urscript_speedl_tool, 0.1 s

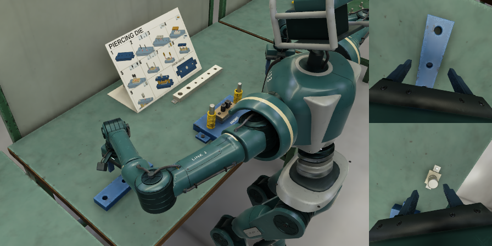R 387 911 1300, -1 100 0, 100 1 -10, 62. L -204 961 782, 0 100 0, -79 0 62, 92. Base. Camera 1834, 0 68 73, 100 0 0

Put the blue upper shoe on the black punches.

speedl(in_tool([0.002, 0.008, 0.012, 0.00, 0.00, 0.00]), a=5) # right
rq_move(111) # right
speedl(in_tool([0.000, 0.000, 0.000, 0.00, 0.00, 0.00]), a=5) # left
rq_move(41) # left
set_base([0.000, 0.000, 0.00])
